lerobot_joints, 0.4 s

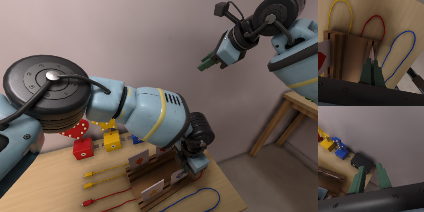R joints 104 32 -45 92 -111 87 -17, 632 -151 1186, 58 40 -71, 79 -49 36, 25. L joints 128 -11 -122 82 -71 60 23, 444 -97 878, 4 2 -100, -87 -49 -5, 3. Torso joints 433. Base. Camera 186 -1 1356, 79 -1 -61, -1 -100 0
{"right_j1.pos": 104.5, "right_j2.pos": 32.2, "right_j3.pos": -45.2, "right_j4.pos": 92.4, "right_j5.pos": -111.4, "right_j6.pos": 86.7, "right_j7.pos": -16.7, "right_grip.pos": 23, "left_j1.pos": 128.4, "left_j2.pos": -11.1, "left_j3.pos": -122.0, "left_j4.pos": 81.5, "left_j5.pos": -70.7, "left_j6.pos": 60.0, "left_j7.pos": 22.9, "left_grip.pos": 3, "t1.pos": 432.7, "forward.pos": 0.0, "left.pos": 0.0, "turn_left.pos": 0.0}

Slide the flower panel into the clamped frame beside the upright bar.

{"right_j1.pos": 104.5, "right_j2.pos": 32.2, "right_j3.pos": -45.3, "right_j4.pos": 92.4, "right_j5.pos": -111.5, "right_j6.pos": 86.7, "right_j7.pos": -16.7, "right_grip.pos": 23, "left_j1.pos": 132.5, "left_j2.pos": -8.3, "left_j3.pos": -118.2, "left_j4.pos": 84.7, "left_j5.pos": -68.8, "left_j6.pos": 62.0, "left_j7.pos": 22.3, "left_grip.pos": 0, "t1.pos": 432.7, "forward.pos": 0.0, "left.pos": 0.1, "turn_left.pos": 0.0}
